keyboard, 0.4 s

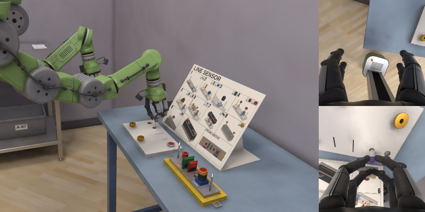R 26 532 1196, 16 98 14, -64 0 77, 8, tips 19 -10 146, 18 14 146, -18 5 145, -18 -5 145. L -261 492 1346, 21 98 -4, 57 -15 -81, 126, tips 18 74 147, 18 -74 147, -18 -74 147, -18 74 147. Base. Camera 598, 2 38 93, 100 -6 0

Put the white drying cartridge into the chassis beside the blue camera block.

R> r12 s1 x8 thumb 0 1 -1 index 0 -3 -2 middle 0 -2 -2 ring 0 2 -2
